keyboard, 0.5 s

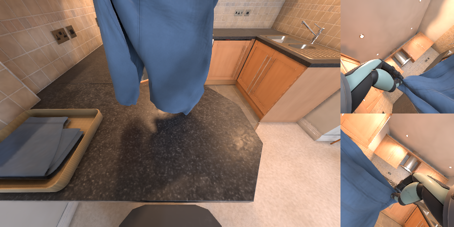R 129 -27 439, -22 80 56, 4 -56 82, 0, tips 14 37 103, 17 46 105, 4 44 104. L -180 -126 410, 29 66 69, -21 75 -63, 0, tips 11 -40 101, 19 -46 105, 3 -46 104. Base. Head 0 39. Camera 1365, 0 73 69, 100 0 0

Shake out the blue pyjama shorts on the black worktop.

R> d9 r26 s10 i5 e3 l6 L> a3 f26 w8 k2 q11 j1
